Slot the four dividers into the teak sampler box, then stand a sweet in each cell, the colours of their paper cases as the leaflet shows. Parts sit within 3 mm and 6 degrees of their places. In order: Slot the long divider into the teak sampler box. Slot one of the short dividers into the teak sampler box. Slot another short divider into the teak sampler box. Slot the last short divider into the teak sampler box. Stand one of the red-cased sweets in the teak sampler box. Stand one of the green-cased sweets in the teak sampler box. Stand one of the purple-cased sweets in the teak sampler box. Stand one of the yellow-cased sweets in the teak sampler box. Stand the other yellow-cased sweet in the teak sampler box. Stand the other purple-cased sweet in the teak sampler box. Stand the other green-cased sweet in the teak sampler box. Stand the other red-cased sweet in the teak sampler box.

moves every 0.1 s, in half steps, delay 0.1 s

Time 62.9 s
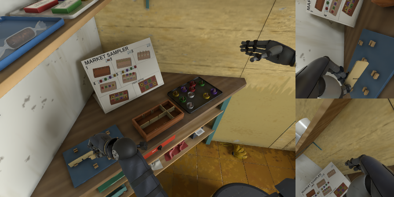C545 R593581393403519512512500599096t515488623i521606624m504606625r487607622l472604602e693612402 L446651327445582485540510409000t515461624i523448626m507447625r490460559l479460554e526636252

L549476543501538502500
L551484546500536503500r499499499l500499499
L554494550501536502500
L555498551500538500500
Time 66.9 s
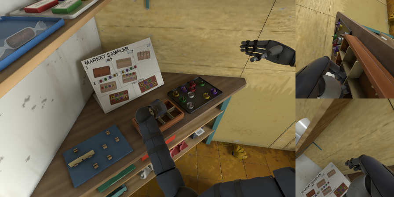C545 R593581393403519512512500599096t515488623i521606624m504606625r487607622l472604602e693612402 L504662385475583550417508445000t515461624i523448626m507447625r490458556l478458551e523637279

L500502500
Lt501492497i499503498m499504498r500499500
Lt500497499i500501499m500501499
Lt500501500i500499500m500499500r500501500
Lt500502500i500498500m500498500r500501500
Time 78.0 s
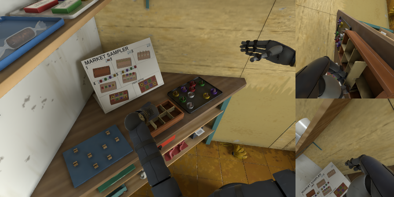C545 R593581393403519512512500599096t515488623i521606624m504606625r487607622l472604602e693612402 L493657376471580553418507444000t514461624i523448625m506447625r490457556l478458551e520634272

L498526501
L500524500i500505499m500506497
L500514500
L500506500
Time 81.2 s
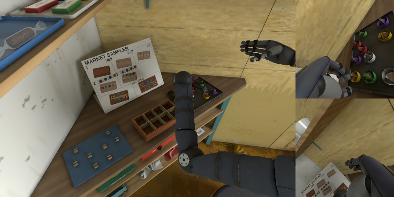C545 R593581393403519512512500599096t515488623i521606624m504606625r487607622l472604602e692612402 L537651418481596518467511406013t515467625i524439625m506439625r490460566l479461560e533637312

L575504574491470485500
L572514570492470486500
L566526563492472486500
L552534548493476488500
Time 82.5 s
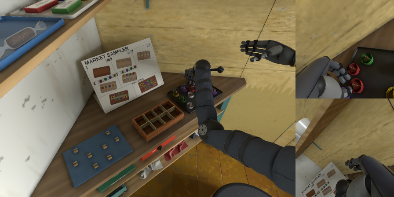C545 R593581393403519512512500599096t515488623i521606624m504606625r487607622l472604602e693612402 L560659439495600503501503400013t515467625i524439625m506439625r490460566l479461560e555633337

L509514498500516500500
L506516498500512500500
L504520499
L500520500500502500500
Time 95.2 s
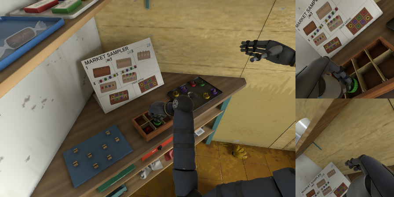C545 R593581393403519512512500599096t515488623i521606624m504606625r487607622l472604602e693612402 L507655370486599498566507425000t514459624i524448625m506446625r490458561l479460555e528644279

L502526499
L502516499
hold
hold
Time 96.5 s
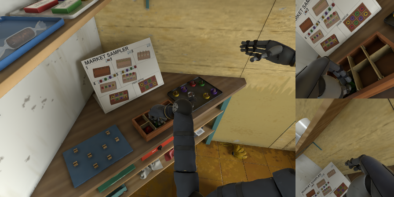C545 R593581393403519512512500599096t515488623i521606624m504606625r487607622l472604602e693612402 L507659370487599498566507425005t514463625i524444625m507442625r490458561l479460555e529645279

L504472505r500502503
L508458514500504500500t501501500r500501503l500500502
L520460532502508499500
L533470553500512497500
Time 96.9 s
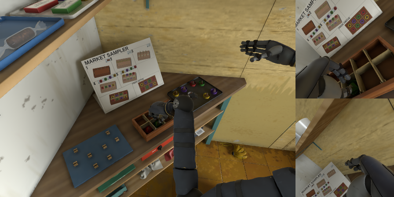C545 R593581393403519512512500599096t515488623i521606624m504606625r487607622l472604602e693612402 L507654371486599498565508425013t514467624i524439626m507439625r490460564l478460558e528643282

L545478571499516498500l501501501
L553486585499520498500
L557492590500522497500
L557496590500522497500
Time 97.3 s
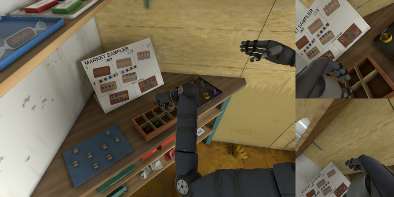C545 R593581393403519512512500599096t515488623i521606624m504606625r487607622l472604602e693612402 L518649388488599499554506416013t515467624i524439626m507439625r490460566l479461559e531642301

L557500590500520497500
L557500593500520497500
L557500593500520497500
L558500592500520497500
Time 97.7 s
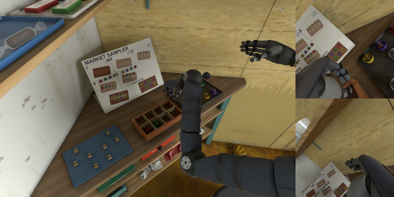C545 R593581393403519512512500599096t515488623i521606624m504606625r487607622l472604602e693612402 L529648406490599500543504410013t515467624i524439626m507439625r490460566l479461560e536640313

L557502590503522498500
L556508588503522498500
L551522582500520497500
L544536573500520497500
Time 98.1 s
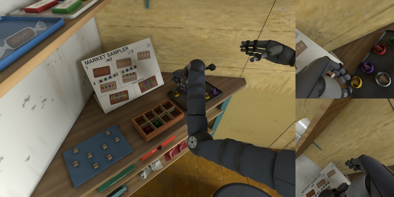C545 R593581393403519512513500599096t515488623i521606624m504606625r487607622l472604602e693612402 L541649425492600502528504404013t515467624i524439626m507439625r490460566l479461560e544634328

L533544555502516499500
L523544536503512498500
L511528517
L504512505502502499500
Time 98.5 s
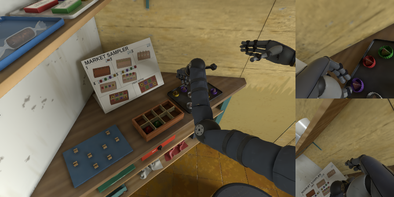C545 R593581393403519512512500599096t515488623i521606624m504606625r487607622l472604602e693612402 L549657438494600502516503401013t515467624i524439626m507439625r490460566l479461560e551631336

hold
L499500498
hold
hold
hold
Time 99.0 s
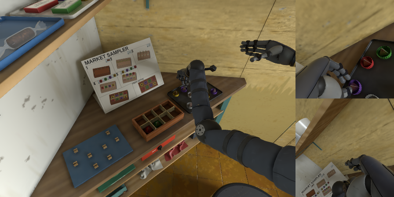C545 R593581393403519512512500599096t515488623i521606624m504606625r487607622l472604602e693612402 L549659439494600503515504401013t515467624i524439626m507439625r490460566l479461560e552631336

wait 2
L499512498
L500524497500498500500
L502528499
L503522500
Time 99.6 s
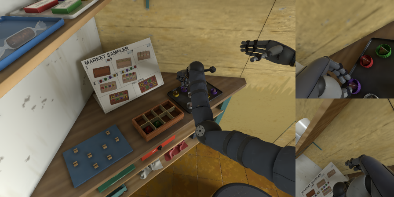C545 R593581393403519512512500599096t515488623i521606624m504606625r487607622l472604602e693612402 L549661438494600503515504401013t515467624i524439626m507439625r490460566l479461560e552633335

L500512500
hold
hold
Lt500496500i500505500m500504500
Lt500495500m500505500
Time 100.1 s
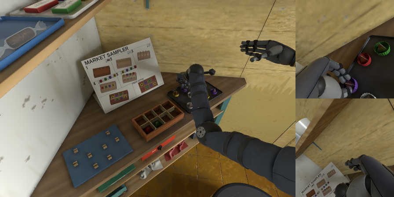C545 R593581393403519512512500599096t515488623i521606624m504606625r487607622l472604602e693612402 L549664439494600503516504401013t515467624i524439626m507439625r490460566l479461560e553634335

Lt500495500i500506500m500505500
Lt500495500i500506500m500505500
Lt500495500i500506500m500505500
Lt500495500m500505500
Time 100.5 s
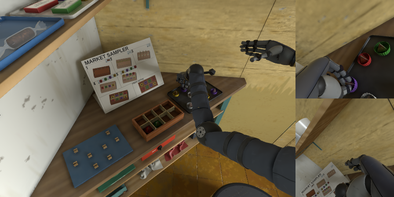C545 R593581393403519512512500599096t515488623i521606624m504606625r487607622l472604602e693612402 L549664439494600503516504401001t515462625i524446626m507445626r490460566l479461560e553634335

Lt500496498i499503498m500502498r500500499l500500499
Lr500500498l500500498
Lt500496498i499501499r500500497l500500497
Lr500500497
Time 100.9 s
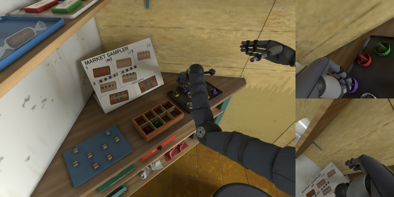C545 R593581393403519512512500599096t515488623i521606624m504606625r487607622l472604602e693612402 L549664439494600503516504401000t515460624i524448625m507447625r490460565l479461558e553634335

L500496500r500499498l501499498
L500486500
L500472497
L497458492500498500500
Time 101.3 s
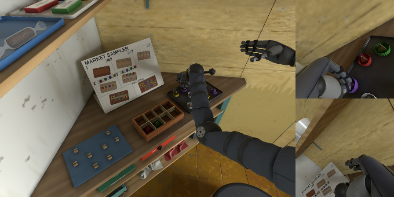C545 R593581393403519512512500599096t515488623i521606624m504606625r487607622l472604602e693612402 L549662439494600503516504401000t515460624i524448626m507446625r490459562l479460556e552633335

L491450482500494500500m499502500r500499499l500500499
L481446466501490502500
L472450448501486502500e465506471
L463460430500482503500e459514456
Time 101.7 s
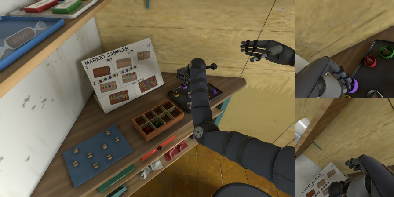C545 R593581393403519512512500599096t515488623i521606624m504606625r487607622l472604602e693612402 L547653435493600503520504402000t515460624i524448626m506447625r490459561l479460555e549632334

L456472417501480504500
L453484413502478503500
L452494408501478502500
L452500408500480503500
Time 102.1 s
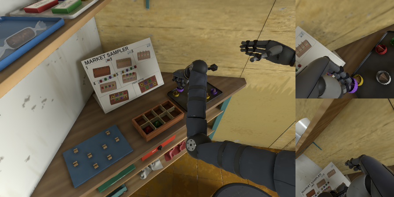C545 R593581393403519512512500599096t515488623i521606624m504606625r487607622l472604602e693612402 L538646418490599504534507406000t515459624i524448626m506447625r490459561l479460555e541637323

L452502408500480503500
L452502408500480503500
L453504410500480503500
L454510414500480503500
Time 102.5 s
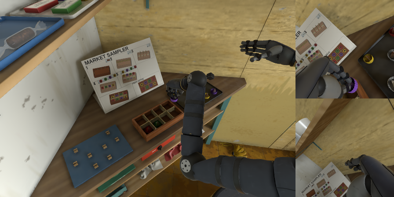C545 R593581393403519512512500599096t515488623i521606624m504606625r487607622l472604602e693612402 L528646398488599504547509412000t515459624i524448626m506447625r490459561l479460555e534642307

L456516417501482502500
L464520434501486502500
L475520451500488503500
L488512474
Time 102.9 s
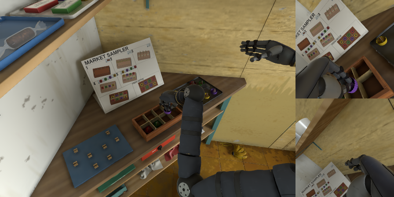C545 R593581393403519512512500599096t515488623i521606624m504606625r487607622l472604602e693612402 L519649381486599503558511419000t515459624i524448626m506447625r490459561l479460555e530645291

L497504492
hold
hold
hold
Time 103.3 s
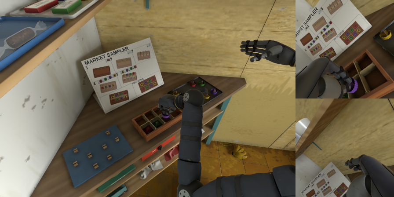C545 R593581393403519512512500599096t515488623i521606624m504606625r487607622l472604602e693612402 L517651378485599503560511421000t515459624i524448626m506447625r490459561l479460555e530645288

L500500500
hold
L501502502
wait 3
L500512497502502496500
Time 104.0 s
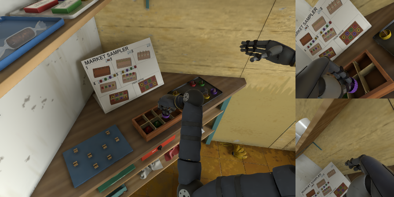C545 R593581393403519512512500599096t515488623i521606624m504606625r487607622l472604602e693612402 L517651378485599502560511421000t515459624i524448626m506447625r490459561l479460555e530645288

L502524496502502493500
L502530496502502496500
L502528499
L500526500
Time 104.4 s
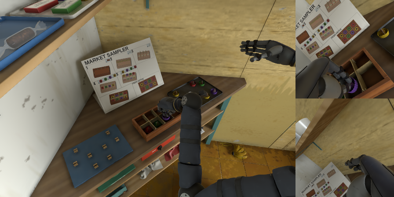C545 R593581393403519512512500599096t515488623i521606624m504606625r487607622l472604602e693612402 L518655378488599504560510420000t515459624i524448626m506447625r490459561l479460555e531647285

L501524502e500502490
hold
L499504498
hold
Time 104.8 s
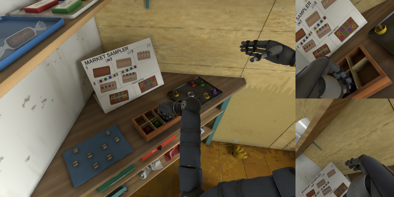C545 R593581393403519512512500599096t515488623i521606624m504606625r487607622l472604602e693612402 L518660378488599504559510420000t515459624i524448626m506447625r490459561l479460555e532647283

hold
hold
hold
Lt500499500
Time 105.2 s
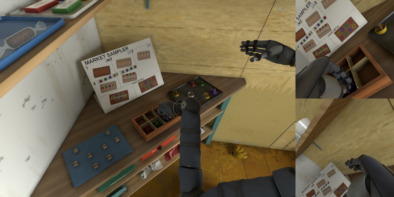C545 R593581393403519512512500599096t515488623i521606624m504606625r487607622l472604602e693612402 L518660378488599504559510420000t515459624i524448626m506447625r490459561l479460555e532647283

L500498500t500501500i500501500m500501500
Lt500501500i500498500m500498500
L501498502t500503500i500496500m500496500
Lt500504500i500495500m500495500
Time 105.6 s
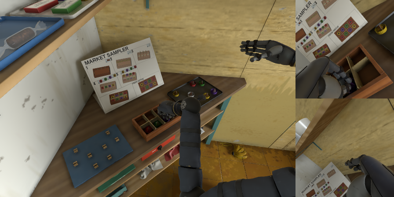C545 R593581393403519512512500599096t515488623i521606624m504606625r487607622l472604602e693612402 L518660378488599504559510420001t515461624i524446626m506445625r490459561l479460555e532647283

Lt500505500i500492500m500494500r500500501l500500501
Lt500504500i500494500r500501503l500500502
hold
Li500499500r500501503l500500502
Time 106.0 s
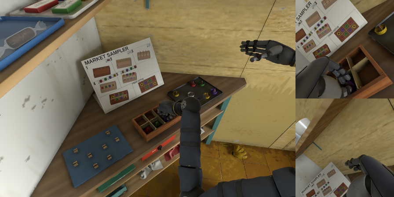C545 R593581393403519512512500599096t515488623i521606624m504606625r487607622l472604602e693612402 L518660378488599504559510420011t515466624i524439625m506440625r490459563l478460556e532647283

Lt500501500r500500502
Lr500500502l500500502
L500498500
hold
L500496500l501501501
hold
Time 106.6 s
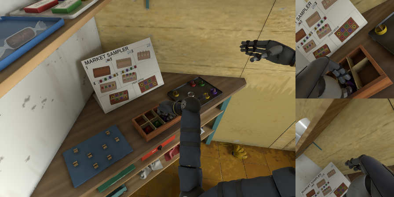C545 R593581393403519512512500599096t515488623i521606624m504606625r487607622l472604602e693612402 L518659378488599504560510420013t515467624i524439625m506439625r490460566l478460559e532647283

L499496498
L501484502500502500500
L502464506500504500500
L507460515497510500500
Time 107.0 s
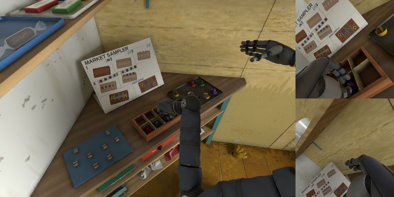C545 R593581393403519512512500599096t515488623i521606624m504606625r487607622l472604602e693612402 L518657378488599504559511420013t515467624i524439625m506439625r490460566l479461560e531647284

L511468527497516500500
L515478539499524498500
L518482549499532498500
L520486558499534498500
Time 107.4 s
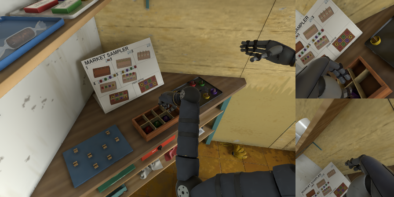C545 R593581393403519512512500599096t515488623i521606624m504606625r487607622l472604602e693612402 L520650385489599504547509412013t515467624i524439625m506439625r490460566l479461560e529644290

L522490561499534498500
L523494563499536498500
L522496561500536500500
L522498561500536500500
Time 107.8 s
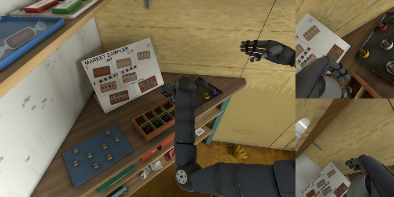C545 R593581393403519512512500599096t515488623i521606624m504606625r487607622l472604602e693612402 L525648398491599505522507403013t515467624i524439625m506439625r490460566l479461560e529640300

L522498561499536498500
L521500562499536498500
L522504561499536498500
L523510558499534498500
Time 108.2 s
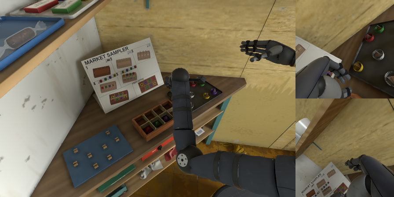C545 R593581393403519512512500599096t515488623i521606624m504606625r487607622l472604602e693612402 L529649412493600506495505400013t515467624i524439625m506439625r490460566l479461560e531635312

L520516555500534500500
L516524551500536500500
L516532546499536498500
L514534537499530498500
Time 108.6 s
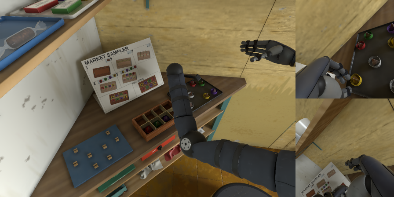C545 R593581393403519512512500599096t515488623i521606624m504606625r487607622l472604602e692612402 L534653423496600505469504405013t515467624i524439625m506439625r490460566l479461560e535630323

L512530529500524500500
L508522517500516500500
L502510506
hold
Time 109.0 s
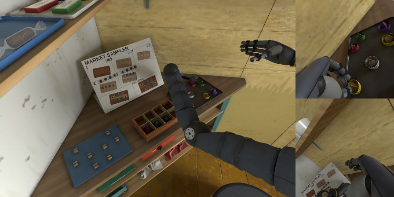C545 R593581393403519512512500599096t515488623i521606624m504606625r487607622l472604602e693612402 L536659429497600505454503411013t515467624i524439625m506439625r490460566l479461560e540626331

L499498498501500502500
hold
L500500500
L500508500500502500500
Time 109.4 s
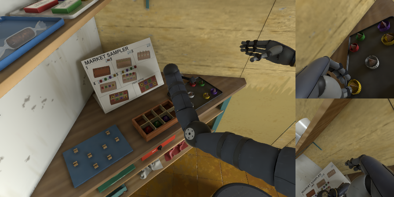C545 R593581393403519512512500599096t515488623i521606624m504606625r487607622l472604602e693612402 L536659429496600506454503411013t515467624i524439625m506439625r490460566l479461560e540626331

L498518501500508500500
L498524501500508500500
L498524501500504500500
L499518498
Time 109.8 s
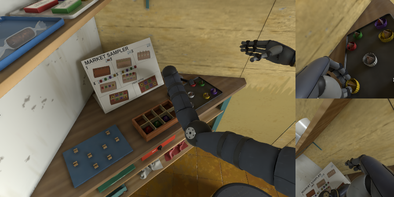C545 R593581393403519512512500599096t515488623i521606624m504606625r487607622l472604602e693612402 L535662429497600506451503413013t515467624i524439625m506439625r490460566l479461560e541626331

L500508497
hold
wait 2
Lt500496500i500505500m500505500
hold
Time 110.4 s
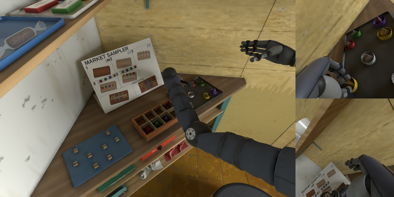C545 R593581393403519512512500599096t515488623i521606624m504606625r487607622l472604602e693612402 L535664429497600506450503413013t515467624i524439625m506439625r490460566l479461560e541627331

L500500500t500495500i500506500m500505500
Lt500496500i500506500m500505500
Lt500495500i500506500m501505500
Lt500495500
